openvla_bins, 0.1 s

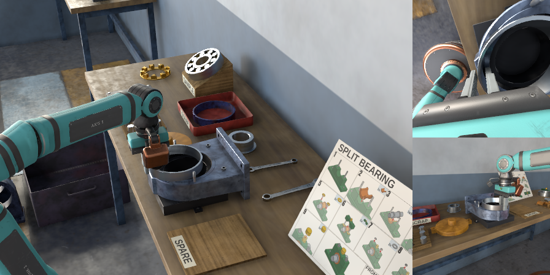R -161 92 1742, 4 86 50, 94 -20 26, 20. Camera 1054, -5 -86 -50

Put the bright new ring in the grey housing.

128 127 127 128 128 128 46
